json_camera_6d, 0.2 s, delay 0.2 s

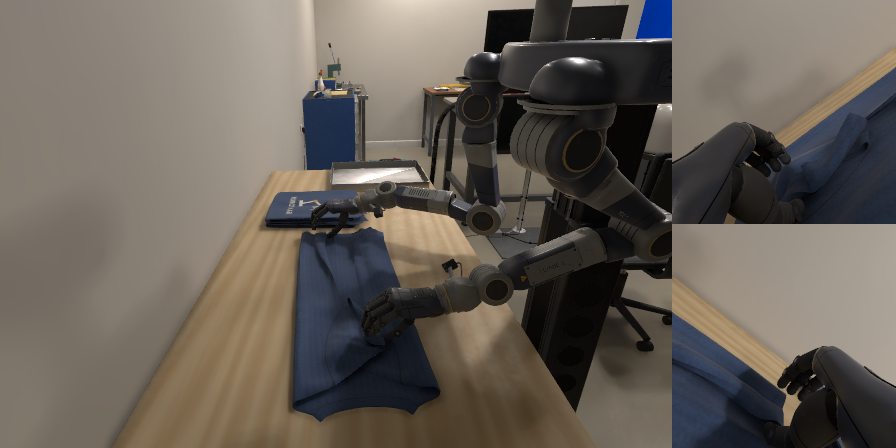R -43 20 1248, -55 77 32, -84 -48 -27, 41, tips 15 19 124, 21 75 125, 4 75 125, -13 74 122, -28 76 109. L 87 214 793, -55 77 32, 84 48 26, 41, tips 15 -18 124, 21 -75 125, 4 -74 125, -12 -74 122, -28 -77 109. Base. Camera 570, -3 -91 -42
{"right": {"position": [-0.043, 0.020, 1.248], "rotation": [0.053, 0.418, -0.907, -0.836, -0.477, -0.269], "gripper": 0.041, "thumb": [0.015, 0.019, 0.124], "index": [0.021, 0.075, 0.125], "middle": [0.004, 0.075, 0.125], "ring": [-0.013, 0.074, 0.122], "little": [-0.028, 0.076, 0.109]}, "left": {"position": [0.087, 0.214, 0.793], "rotation": [-0.051, -0.412, 0.910, 0.837, 0.480, 0.264], "gripper": 0.041, "thumb": [0.015, -0.018, 0.124], "index": [0.021, -0.075, 0.125], "middle": [0.004, -0.074, 0.125], "ring": [-0.012, -0.074, 0.122], "little": [-0.028, -0.077, 0.109]}, "base": [0.000, 0.000, 0.000]}

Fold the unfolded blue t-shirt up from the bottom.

{"right": {"position": [-0.025, 0.006, 1.241], "rotation": [0.053, 0.416, -0.908, -0.866, -0.434, -0.249], "gripper": 0.043, "thumb": [0.015, 0.018, 0.124], "index": [0.021, 0.076, 0.125], "middle": [0.004, 0.075, 0.125], "ring": [-0.012, 0.076, 0.121], "little": [-0.028, 0.078, 0.109]}, "left": {"position": [0.106, 0.199, 0.786], "rotation": [-0.051, -0.412, 0.910, 0.863, 0.440, 0.248], "gripper": 0.042, "thumb": [0.015, -0.018, 0.124], "index": [0.021, -0.076, 0.125], "middle": [0.004, -0.076, 0.125], "ring": [-0.012, -0.076, 0.122], "little": [-0.027, -0.078, 0.109]}, "base": [0.000, 0.000, 0.000]}
